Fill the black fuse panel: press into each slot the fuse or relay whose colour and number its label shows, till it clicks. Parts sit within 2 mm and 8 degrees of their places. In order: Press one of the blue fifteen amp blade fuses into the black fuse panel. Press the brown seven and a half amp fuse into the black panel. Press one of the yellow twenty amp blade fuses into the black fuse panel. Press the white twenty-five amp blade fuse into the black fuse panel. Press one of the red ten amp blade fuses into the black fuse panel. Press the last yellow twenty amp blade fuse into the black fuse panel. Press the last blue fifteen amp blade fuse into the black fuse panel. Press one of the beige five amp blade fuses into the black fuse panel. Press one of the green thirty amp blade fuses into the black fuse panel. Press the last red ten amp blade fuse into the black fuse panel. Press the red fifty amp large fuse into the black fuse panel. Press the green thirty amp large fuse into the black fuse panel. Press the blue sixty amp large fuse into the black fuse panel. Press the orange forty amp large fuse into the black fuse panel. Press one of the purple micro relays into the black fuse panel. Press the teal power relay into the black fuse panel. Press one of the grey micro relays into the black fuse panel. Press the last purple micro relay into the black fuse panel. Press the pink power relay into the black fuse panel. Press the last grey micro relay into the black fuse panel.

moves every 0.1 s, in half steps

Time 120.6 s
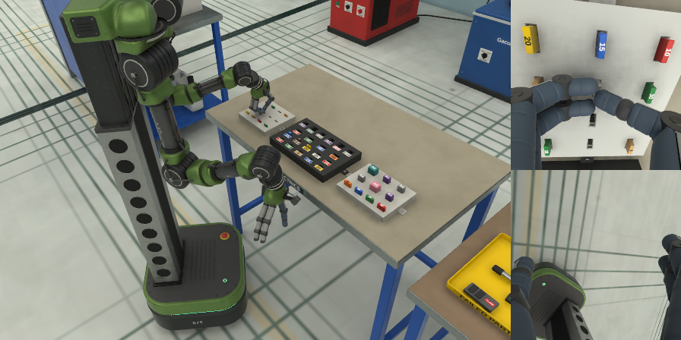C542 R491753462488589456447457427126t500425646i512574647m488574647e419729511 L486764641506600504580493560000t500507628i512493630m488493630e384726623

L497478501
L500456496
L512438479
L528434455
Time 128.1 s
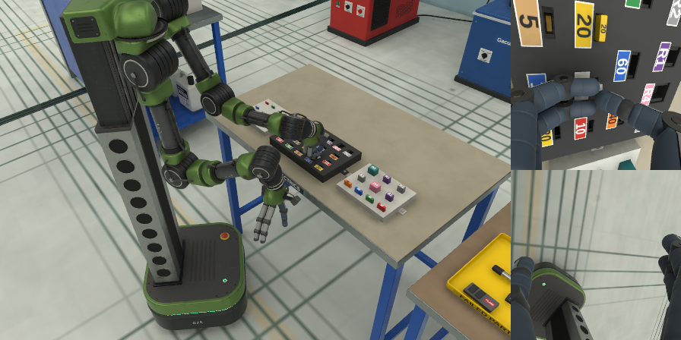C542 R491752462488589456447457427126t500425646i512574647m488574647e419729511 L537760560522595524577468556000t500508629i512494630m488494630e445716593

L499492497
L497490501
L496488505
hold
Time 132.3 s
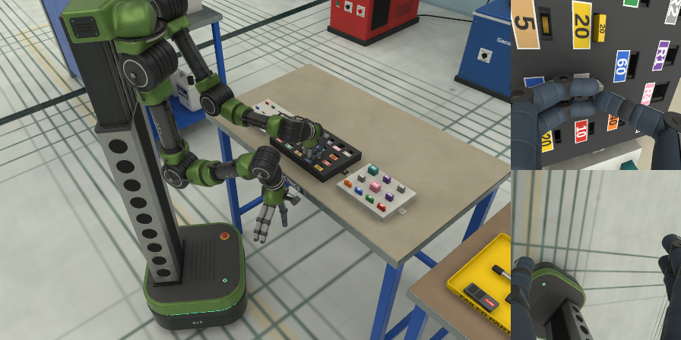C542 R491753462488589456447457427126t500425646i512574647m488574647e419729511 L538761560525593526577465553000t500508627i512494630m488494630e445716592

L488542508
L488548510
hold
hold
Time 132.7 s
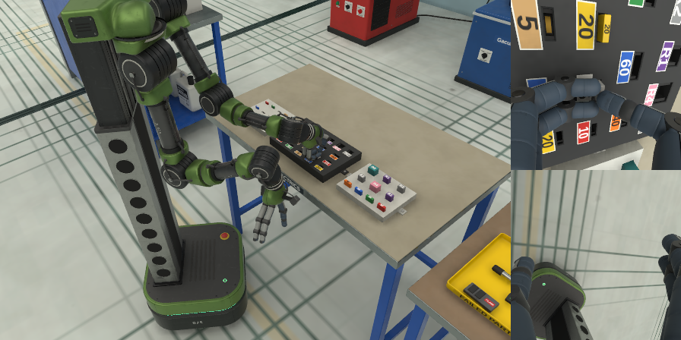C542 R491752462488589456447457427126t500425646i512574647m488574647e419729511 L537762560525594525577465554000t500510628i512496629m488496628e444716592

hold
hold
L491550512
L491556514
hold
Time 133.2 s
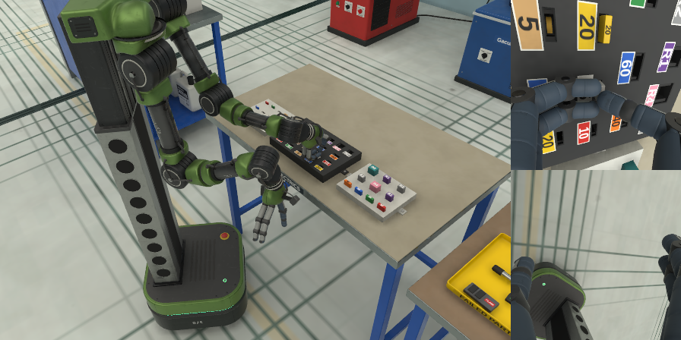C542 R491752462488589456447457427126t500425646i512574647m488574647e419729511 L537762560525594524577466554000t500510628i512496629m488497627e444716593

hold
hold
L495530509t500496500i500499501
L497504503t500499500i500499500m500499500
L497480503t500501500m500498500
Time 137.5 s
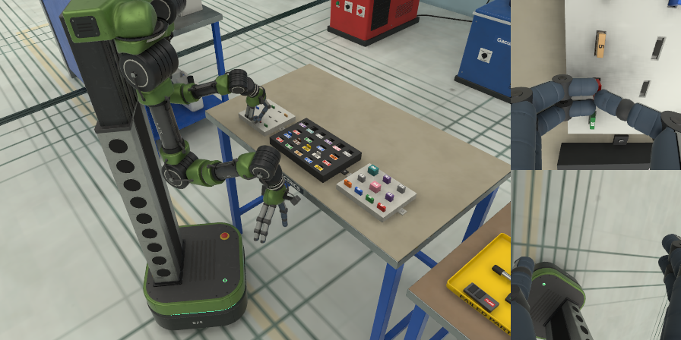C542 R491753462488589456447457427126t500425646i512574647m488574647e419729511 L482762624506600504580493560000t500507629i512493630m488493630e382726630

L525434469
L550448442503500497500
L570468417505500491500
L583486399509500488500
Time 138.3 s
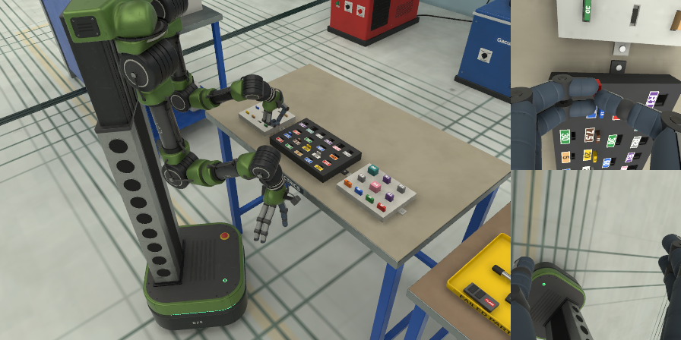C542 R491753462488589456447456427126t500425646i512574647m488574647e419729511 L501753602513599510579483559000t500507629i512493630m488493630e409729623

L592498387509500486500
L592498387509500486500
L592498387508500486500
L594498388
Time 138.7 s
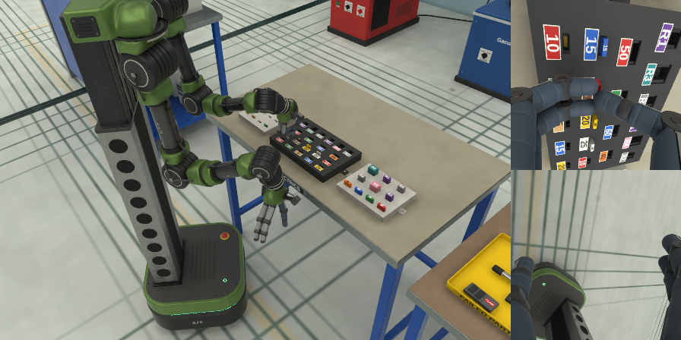C542 R491753462488589456447457427126t500425646i512574647m488574647e418729511 L517753582520597517577474558000t500507629i512493630m488493630e424727612

L593498390503502493500
L593496390
L593496390
L593496390
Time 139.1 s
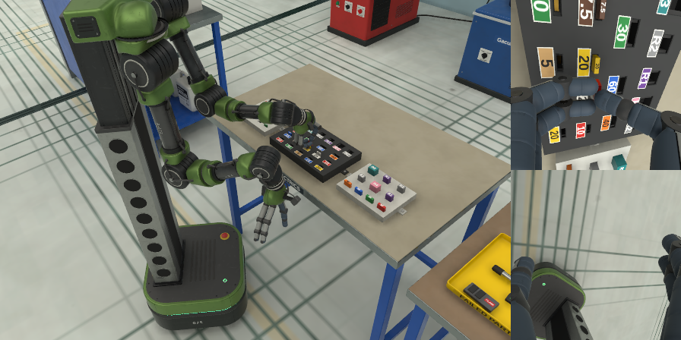C542 R491753462488589456447457427126t500425646i512574647m488574647e418729511 L532753565523596518577471557000t500507629i512493630m488493630e439720598

L588500397
L569514419498500499500
L547526445
L523526472
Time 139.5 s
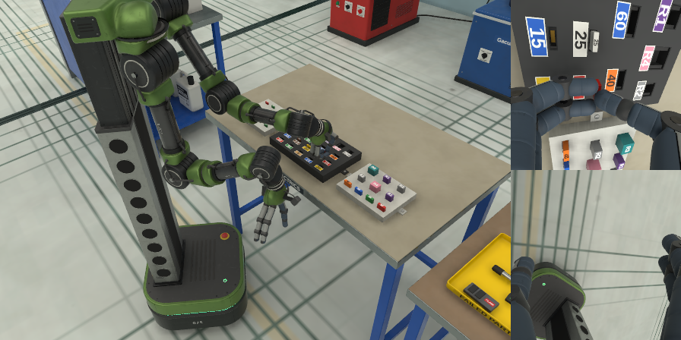C542 R491753462488589456447457427126t500425646i512574647m488574647e418729511 L544755551523596518577471557000t500507629i512493630m488493630e451709587

hold
hold
hold
hold
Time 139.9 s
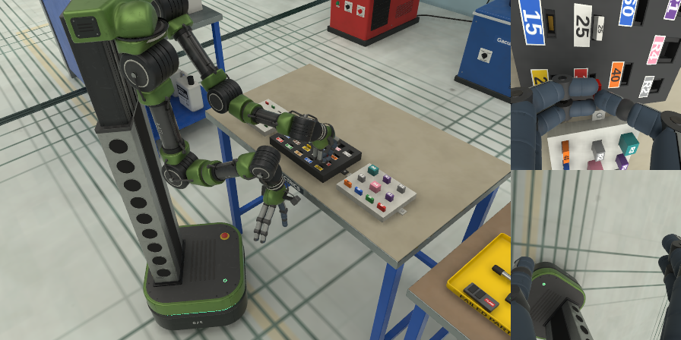C542 R491753462488589456447457427126t500425646i512574647m488574647e418729511 L545757549523596518577471557000t500507629i512493630m488493630e453708585

hold
L499500502497500503500
L499502502496498505500
L499506502496498505500
L497514503
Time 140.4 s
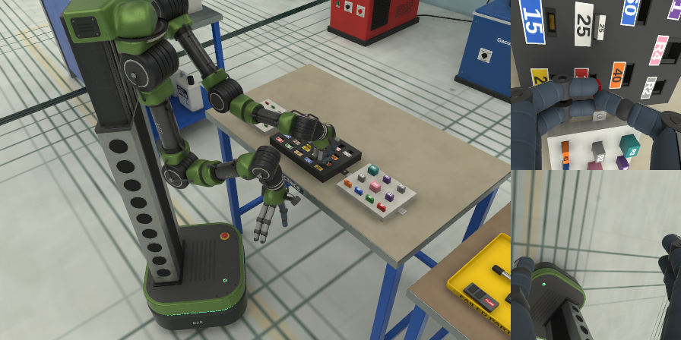C542 R491753462488589456447457427126t500425646i512574647m488574647e418729511 L546758549521596516577473558000t500507629i512493630m488493630e454707585

L497522503
L494530504
L493538506
L491546507
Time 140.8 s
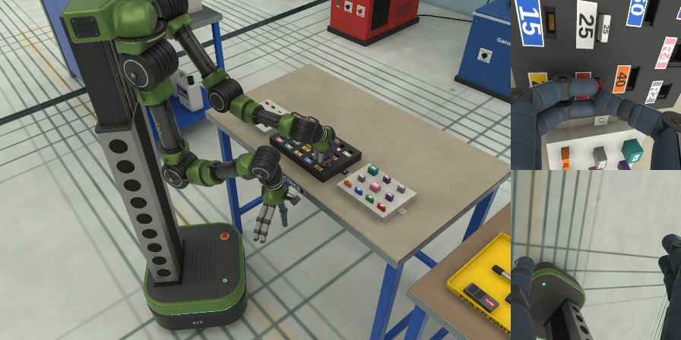C542 R491752462488589456447457427126t500425646i512574647m488574647e418729511 L546761549522596516577473558000t500508627i512493630m488493630e454707585

L490552509
L490552509
L490550509
hold
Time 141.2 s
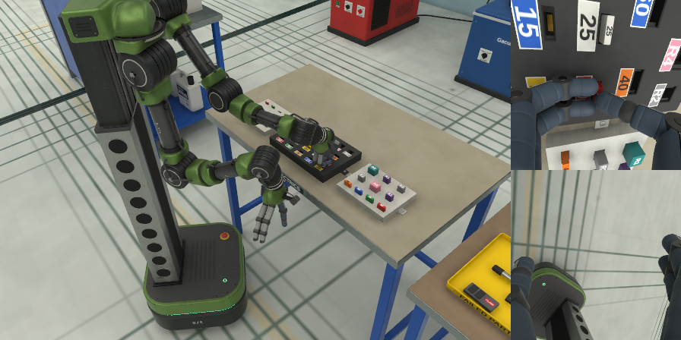C542 R491752462488589456447457427126t500425646i512574647m488574647e419729511 L546762549522596515576473559000t500508626i512493629m488493630e454707585

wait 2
L493524506
L497504503t500499501i500501500m500501500
L497480503t500501500i500499500m500499500
L489458511t500502500i500497500m500497500
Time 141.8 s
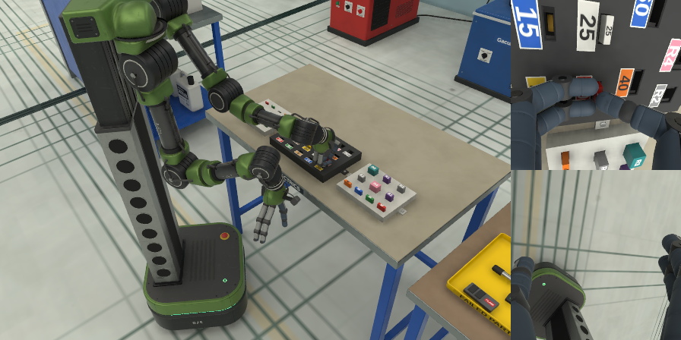C542 R491753462488589456447457427126t500425646i512574647m488574647e419729511 L546762549521597516577474558000t500509626i512493630m488493630e454707585

L466450538497500503500t500504500i500496500m500496500
L436454572493500506500t500505501i500493500m500493500
L415474600492500510500t500504503i500494501
L403488615492502510500t500503503m500496501
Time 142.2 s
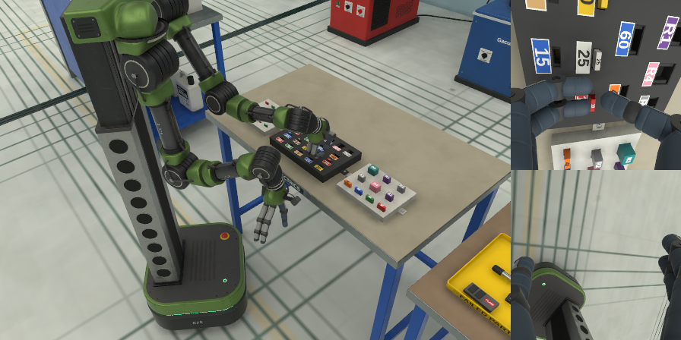C542 R491753462488589456447457427126t500425646i512574647m488574647e418729511 L539756557518597513578477559009t500513627i512487630m488487630e447715593

L401498621493502512500t500502502
L399502620493500512500
L399502620493500512500t500501501m500499500
L399502620491500512500
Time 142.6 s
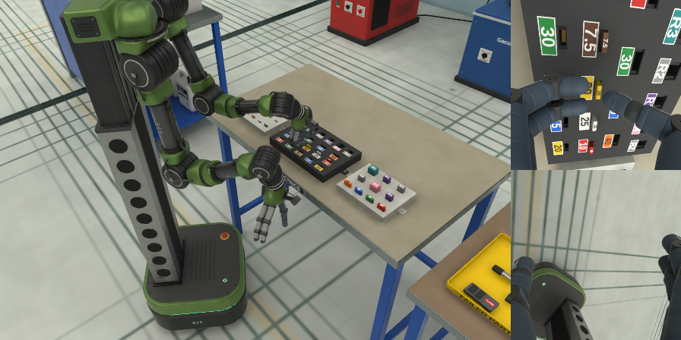C542 R491753462488589456447457427126t500425646i512574647m488574647e418729511 L524756575512599509579485559012t500515629i512486630m488486631e433724607

L398500622491500512500
L398502622491500512500
L396502621
L396502621
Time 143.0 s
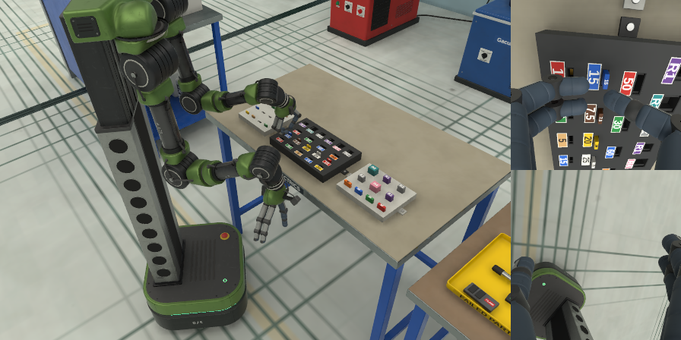C542 R491753462488589456447457427126t500425646i512574647m488574647e418729511 L510756592507600505580492560013t500516630i512486630m488485631e417729619

L397502619
L397502619
L397502619
L397502619
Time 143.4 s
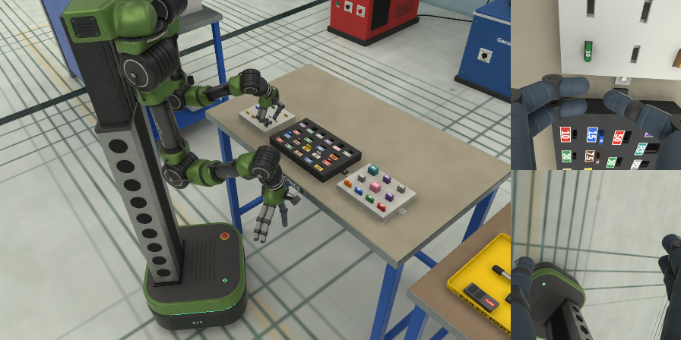C542 R491753462488589456447457427126t500425646i512574647m488574647e419729511 L493757613506600504580493560013t500516630i512486630m488485631e398729627

L397502619
L398504617
L399508614
L406516606
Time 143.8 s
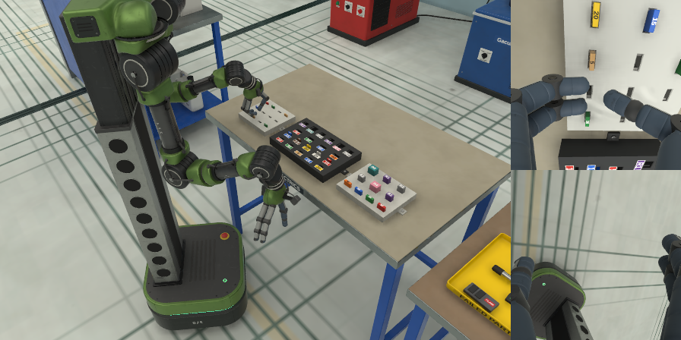C542 R491752462488589456447457427126t500425646i512574647m488574647e419729511 L477757631506600503580493560013t500516630i512486630m488485631e377724627

L430532578
L454544547
L479538522
hold
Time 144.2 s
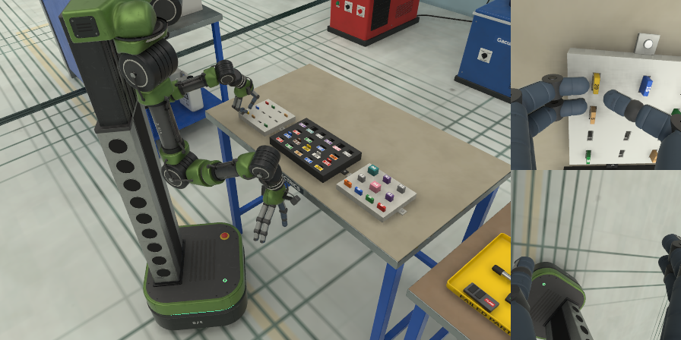C542 R491752462488589456447457427126t500425646i512574647m488574647e419729511 L469763641506600504580493560013t500516630i512486630m488485631e366720620

L497510503
hold
hold
hold
hold
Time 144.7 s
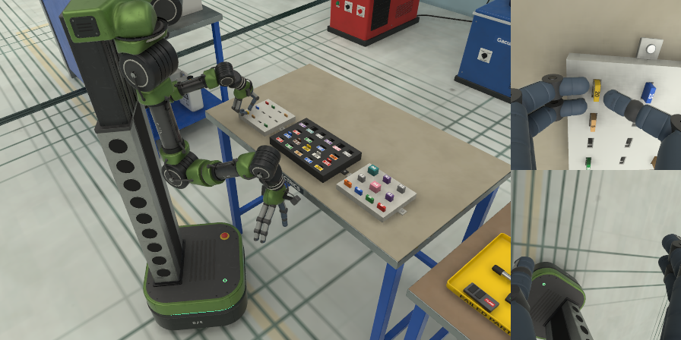C542 R491753462488589456447457427126t500425646i512574647m488574647e419729511 L468764641506600504580493560013t500516630i512486630m488485631e366720620

L500502500t500496500i500504500m500504500
Lt500495500m500505500
Lt500495500i500505500m500505500
Lt500495500i500505500m500505500
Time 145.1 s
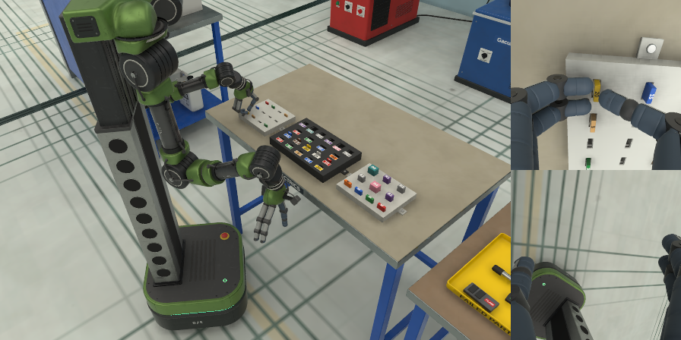C542 R491753462488589456447457427126t500425646i512574647m488574647e419729511 L469764641506600504580493560004t500511630i512490630m488490631e366720620

L497500501t500495500i500505500m500505500
Lt500495500i500505500m500505500
Lt500499500i500500499m500500499
Lt500499498i500501498m500501498
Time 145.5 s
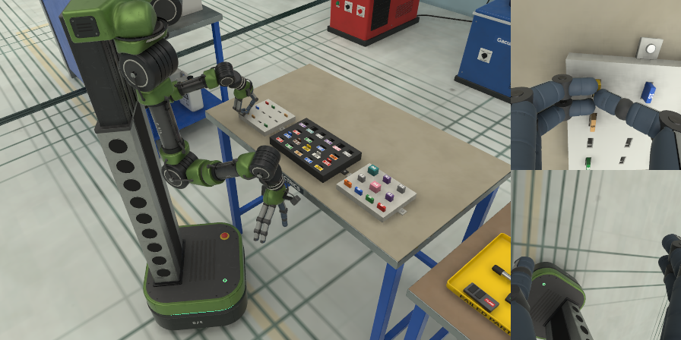C542 R491753462488589456447457427126t500425646i512574647m488574647e419729511 L468764641506600504580493560000t500507629i512493630m488493630e366720620

Li500501499
Lt500498499i500502500m500502500
L498494499m500502500
L498476499
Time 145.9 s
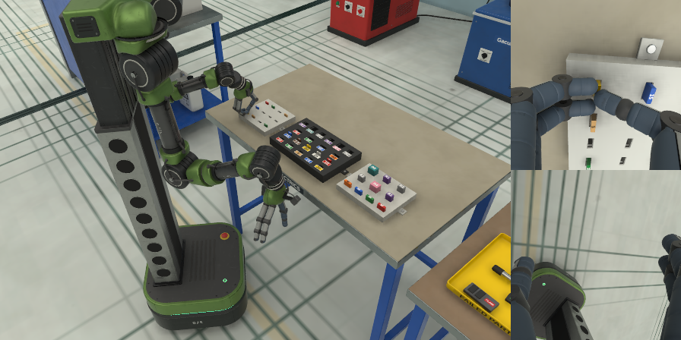C542 R491753462488589456447457427126t500425646i512574647m488574647e419729511 L468764641506600504580493560000t500507629i512493631m488493630e366720620

L501456496i500502499
L514440480
L531434458
L554450426503500497500
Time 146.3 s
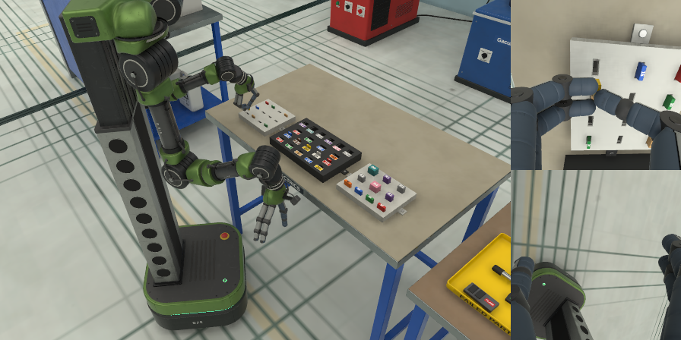C542 R491752462488589456447457427126t500425646i512574647m488574647e419729511 L471755638506600504580493560000t500507629i512493630m488493630e369721622

L571470398507500492500
L581488381509500488500
L587494373509500486500
L588496369509500486500
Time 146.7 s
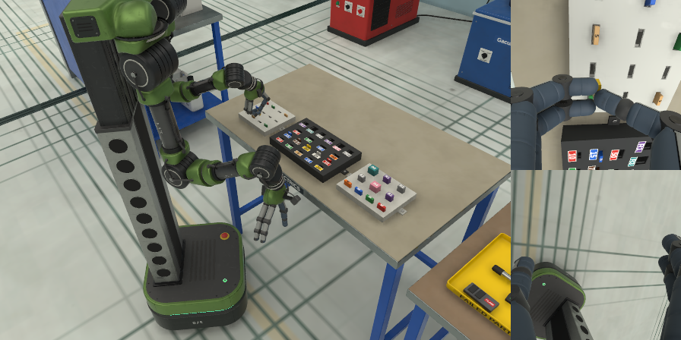C542 R491752462488589456447456427126t500425646i512574647m488574647e419729511 L482753623510599509579487559000t500507629i512493630m488493630e383726631

L589498367509500486500
L589498367508500486500
L588498369508500486500
L588498369508500486500
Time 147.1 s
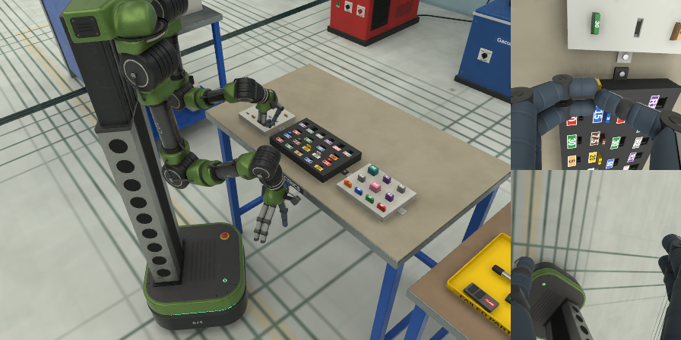C542 R491753462488589456447456427126t500425646i512574647m488574647e419729511 L498753600518597514578477558000t500507629i512493630m488493630e402729627

L588498371509500486500
L588498371
L588498371
L589496371
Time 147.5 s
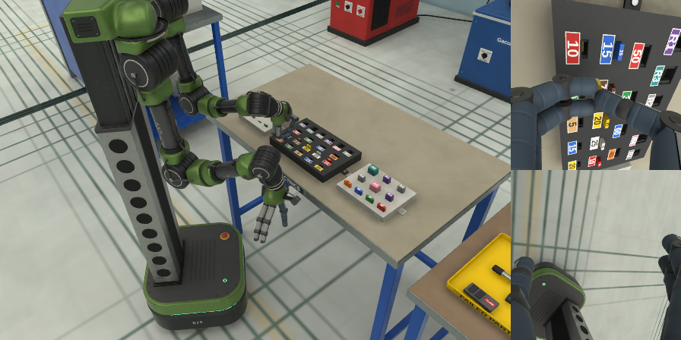C542 R491753462488589456447457427126t500425646i512574647m488574647e418729511 L512753580523596518577471557000t500507629i512493630m488493630e419728614

L589496371
L589496371
L589496371
L589496373
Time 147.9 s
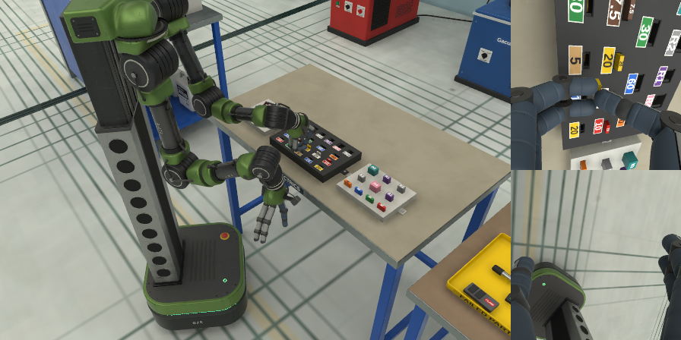C542 R491753462488589456447457427126t500425646i512574647m488574647e418729511 L526753560523596519577471557000t500507629i512493630m488493630e435721599

L585500378
L569514402
L548526430
L524526464
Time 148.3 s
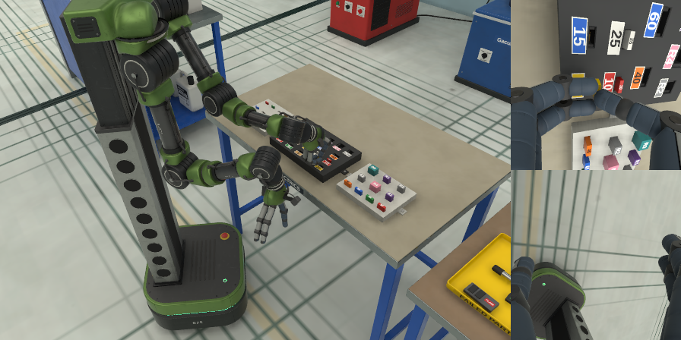C542 R491753462488589456447457427126t500425646i512574647m488574647e418729511 L537755544523596519577471557000t500507629i512493630m488493630e448711585

hold
hold
hold
hold
